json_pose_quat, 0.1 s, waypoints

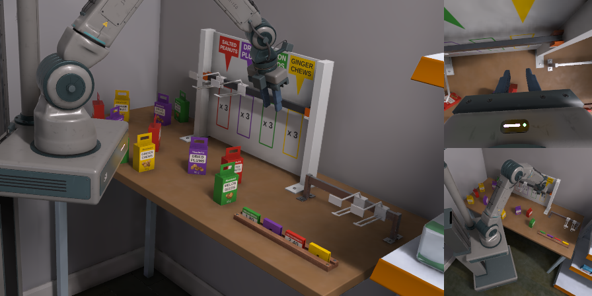R 563 304 234, 26 27 -93, 72 -69 0, 33. Base. Camera 458 -1290 707, -2 93 -36, 100 5 8
{"arm": {"position": [0.563, 0.304, 0.234], "rotation": [0.075, -0.903, -0.386, -0.174], "gripper": 0.033}, "base": [0.000, 0.000, 0.000]}

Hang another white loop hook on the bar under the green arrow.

{"arm": {"position": [0.581, 0.280, 0.223], "rotation": [0.073, -0.902, -0.388, -0.175]}, "base": [0.001, 0.000, 0.000]}
